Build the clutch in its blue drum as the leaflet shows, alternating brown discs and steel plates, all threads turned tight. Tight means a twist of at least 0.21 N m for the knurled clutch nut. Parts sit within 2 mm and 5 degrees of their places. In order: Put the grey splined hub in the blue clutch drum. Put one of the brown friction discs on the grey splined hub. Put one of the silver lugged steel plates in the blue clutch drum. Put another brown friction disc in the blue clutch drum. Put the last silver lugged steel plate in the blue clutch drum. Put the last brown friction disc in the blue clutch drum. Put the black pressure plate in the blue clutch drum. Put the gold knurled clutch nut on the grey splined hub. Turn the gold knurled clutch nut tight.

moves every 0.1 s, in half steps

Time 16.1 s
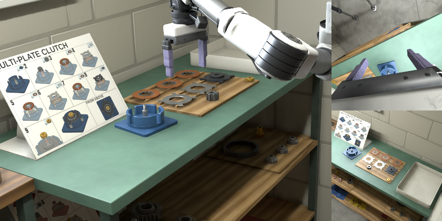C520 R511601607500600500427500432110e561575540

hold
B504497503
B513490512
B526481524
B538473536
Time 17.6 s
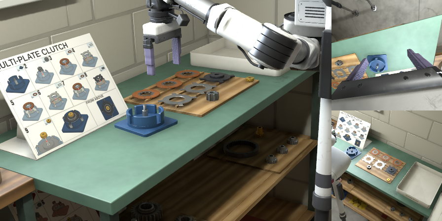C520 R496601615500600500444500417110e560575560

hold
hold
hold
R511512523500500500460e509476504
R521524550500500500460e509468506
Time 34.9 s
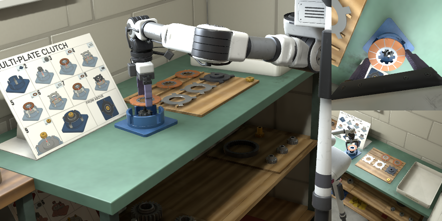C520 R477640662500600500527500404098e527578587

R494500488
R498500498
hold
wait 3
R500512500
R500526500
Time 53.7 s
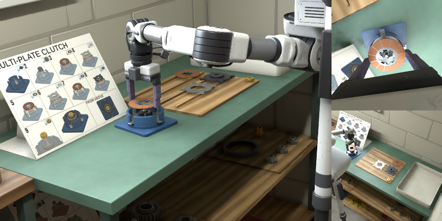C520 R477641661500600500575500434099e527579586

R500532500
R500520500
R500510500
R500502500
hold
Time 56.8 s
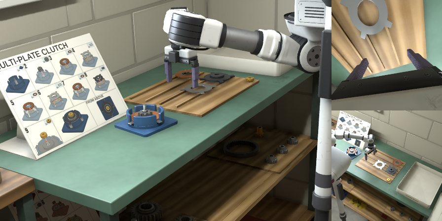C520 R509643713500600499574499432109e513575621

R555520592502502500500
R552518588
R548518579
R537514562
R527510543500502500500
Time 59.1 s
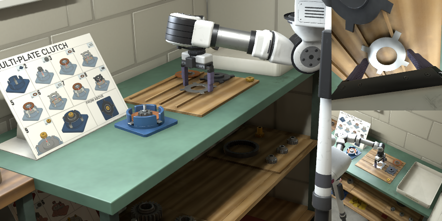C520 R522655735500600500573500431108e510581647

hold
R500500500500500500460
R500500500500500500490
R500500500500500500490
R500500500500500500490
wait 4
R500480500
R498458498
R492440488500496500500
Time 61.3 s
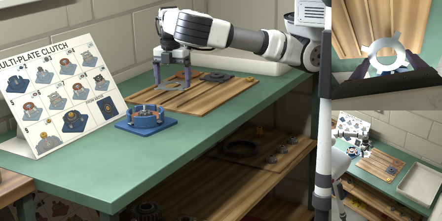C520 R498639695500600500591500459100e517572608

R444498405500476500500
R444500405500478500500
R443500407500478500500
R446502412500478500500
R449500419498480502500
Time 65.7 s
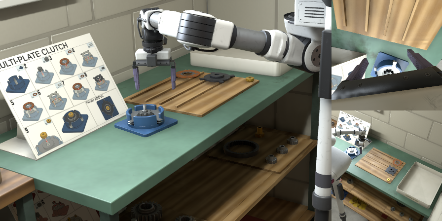C520 R486638691500600499599500487110e518572607

R532506610
R532508610
R532508610
R532508610
R533508608
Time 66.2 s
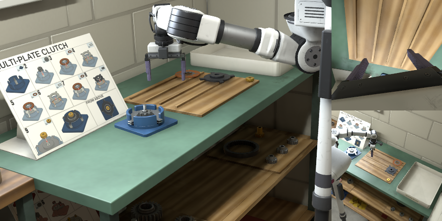C520 R494640720500600499599500487110e512573632

R533510608
R532512610
R532512610
R532514610
R533514608
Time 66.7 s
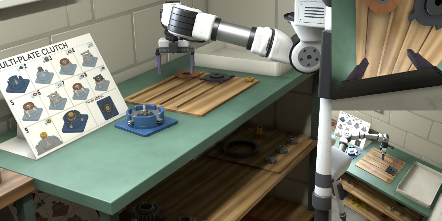C520 R502643745500600499599500487110e512577659

R531516608
R531514608
R530514603502500500500
R528512594
R522512575
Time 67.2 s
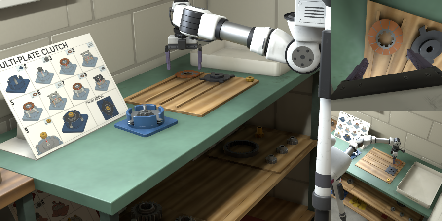C520 R511647774500600499599499487110e522583685

R516508555
R507504530
hold
R500500502
hold
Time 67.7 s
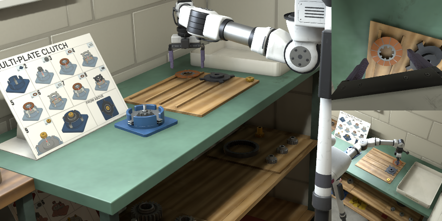C520 R513648781500600500599500487110e526586692

hold
hold
hold
R498514500
R498528500
R500534498
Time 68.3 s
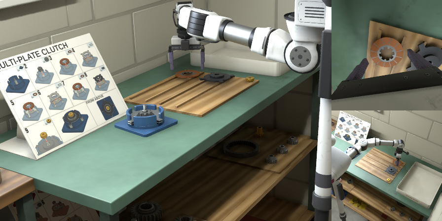C520 R513651782500600500599500487110e526587692

R500528500
R500520500
R500510500
hold
hold
R500500500500500500460
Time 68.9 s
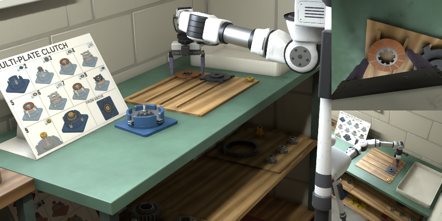C520 R513655781500600500599500487110e526589692

R500500500500500500460
R500500500500500500460
hold
R500500500500500500460
R500500500500500500490
R500500500500500500490
R500500500500500500490
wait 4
R500478500
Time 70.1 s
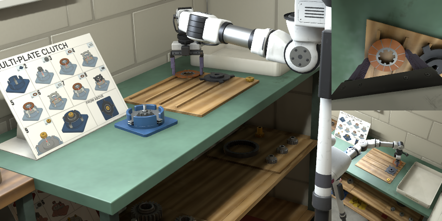C520 R513655781500600500599500487099e526589692

R498456498
R495438485
R490442465500504500500
R478456434500508500500
R472476406500512500500
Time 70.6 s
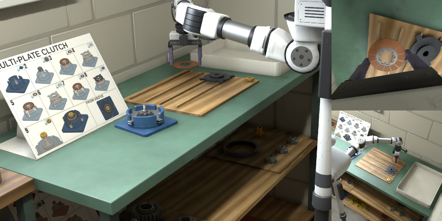C520 R511643775500600500599500484099e522582685

R468490390500514500500
R468492388498516500500
R468492388498516500500
R468492388498514498500
R466492388500514498500e484482392
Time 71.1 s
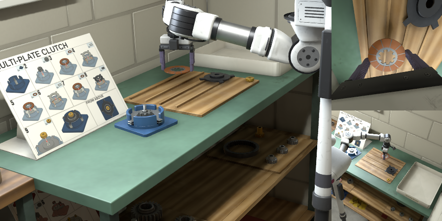C520 R503641747500600500596500472099e512577657

R466494390500514500500
R466496390500514500500
R468496390498514500500
R466494390498514500500
R468496388498514500500
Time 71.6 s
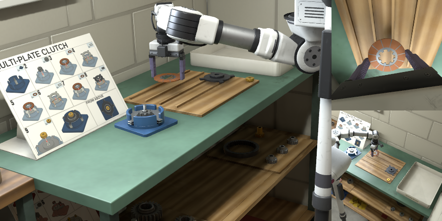C520 R494639718500600500591500460099e512574630

R468498388500514500500
R468498390500516500500
R466500390500514500500
R466500390498514500500
R468500390498514500500
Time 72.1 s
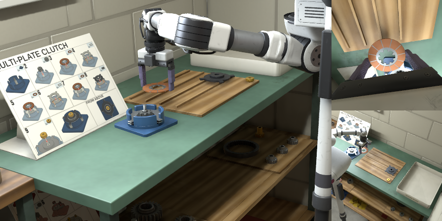C520 R486639693500600501586501449099e517575605

R469500391498514500500
R471502395500514500500
R470502405500512500500
R476500425500510500500
R482498445500506500500
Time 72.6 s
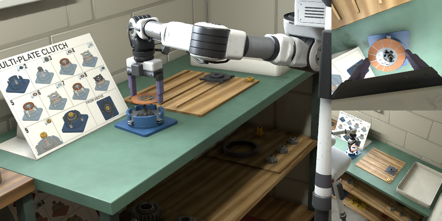C520 R478640665500600500579500439099e526577588

R491498469500504500500
R497500487
hold
R500500500
hold
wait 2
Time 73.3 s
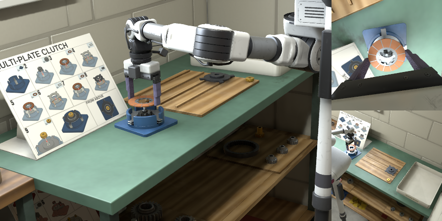C520 R477640661500600500578500437099e528577586

R500512500
R500526500
R500534502
R500532502
R500520500
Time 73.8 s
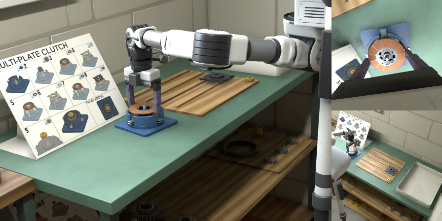C520 R477646661500600500578500437099e527580586

hold
R500502500
hold
R500500500
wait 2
R500500500500500500511
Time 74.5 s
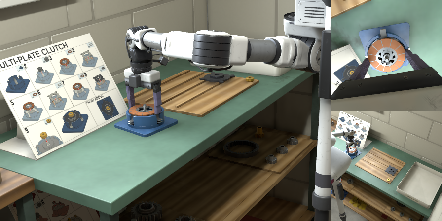C520 R477647661500600500578500437099e527581586

hold
hold
hold
hold
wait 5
R500484500
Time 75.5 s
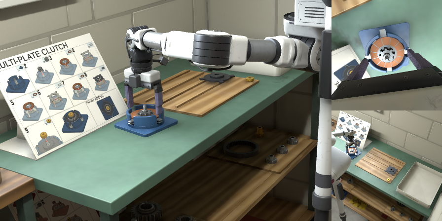C520 R477647661500600500578500437110e527581586

R503466503500500500468
R514454520500498502500
R525456543500494502500
R543472571500490500500
R555492590500488498500
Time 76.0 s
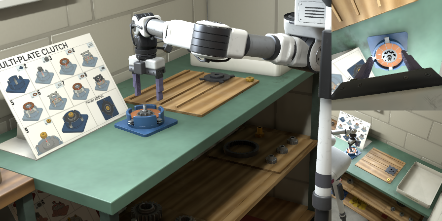C520 R480638667499600500580501440079e526575590

R563502600500486498500
R565506603500486500500
R565504603500486500500
R565504601500486500500
R563506602500486500500
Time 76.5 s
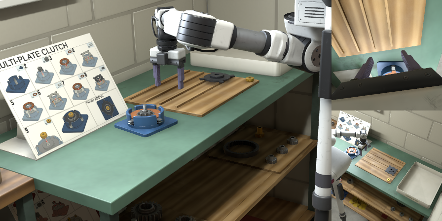C520 R497639692500600500586500450078e518572607

R563508602500486500500
R563508602500486498500
R563508600502486498500
R563508600502486500500
R563510600500486500500
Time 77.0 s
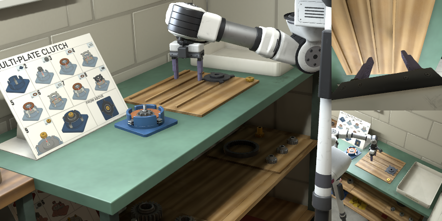C520 R514641721500600500593500462078e512571631

R563510602500486500500
R563512602502486500500
R563512600502486500500
R563512600500486500500
R560512598500486500500
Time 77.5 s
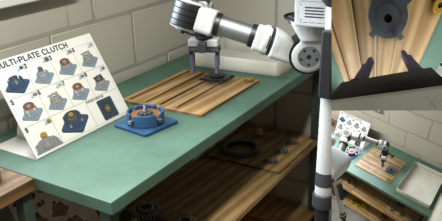C520 R529643744500600500596500473078e514572659

R555512590502488500500
R546510570502490500500
R534506551502492500500
R516502528
R506502512
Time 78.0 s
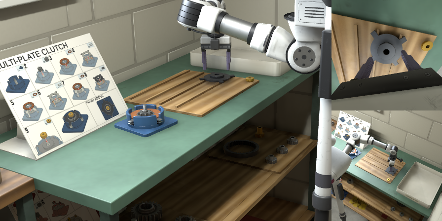C520 R541646763500600500598500482078e520574676

R500500502
R500500500
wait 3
R500514502
R500526502
R500532502
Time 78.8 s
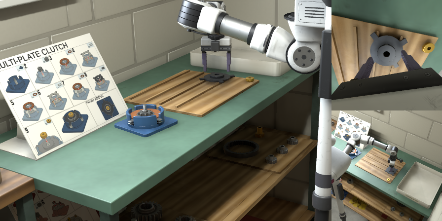C520 R541649764500600500598500482078e520576677

R500528502
R502518502
R500510502
hold
hold
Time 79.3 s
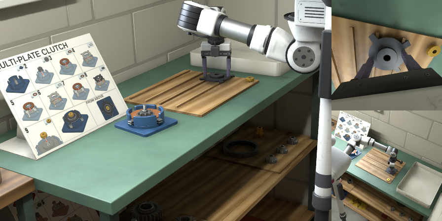C520 R541653764500600500598500482078e519578678

R500500500500500500460
R500500500500500500460
R500500500500500500460
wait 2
R500498500500500500460
R500498500500500500460
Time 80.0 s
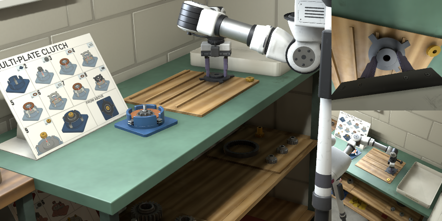C520 R541653764500600500598500482055e519578678

R500498500500500500490
R500498500500500500490
R500498500500500500490
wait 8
R502476498
R501454496
R493438486500498500500
R482436471500494500500
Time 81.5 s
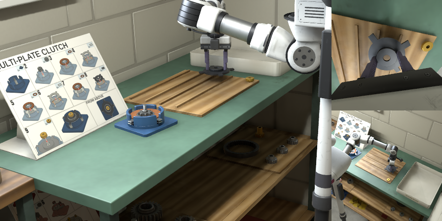C520 R540644762500600500599500483056e519574676

R463452445500490500500
R450474421500486500500e472490416
R441488407498484500500e466510404
R442490405498482500500
R442490405500484500500
